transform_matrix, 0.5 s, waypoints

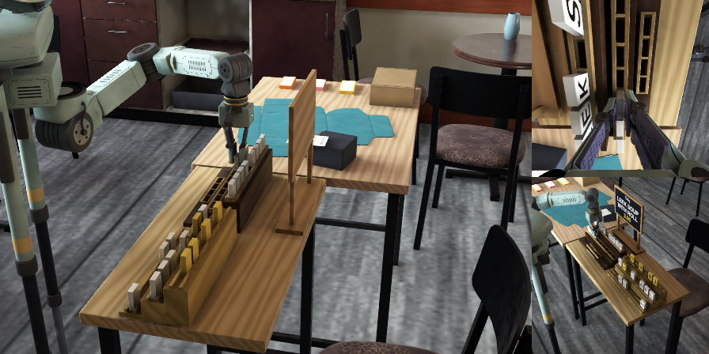R 669 -11 97, 0 0 -100, -91 41 0, 11. Base. Camera 438 -1716 852, 16 89 -43, 98 -18 0
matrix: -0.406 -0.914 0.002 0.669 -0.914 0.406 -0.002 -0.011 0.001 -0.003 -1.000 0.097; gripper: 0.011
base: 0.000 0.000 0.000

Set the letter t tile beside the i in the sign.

matrix: -0.405 -0.914 0.001 0.669 -0.914 0.405 -0.002 -0.011 0.001 -0.002 -1.000 0.092; gripper: 0.026
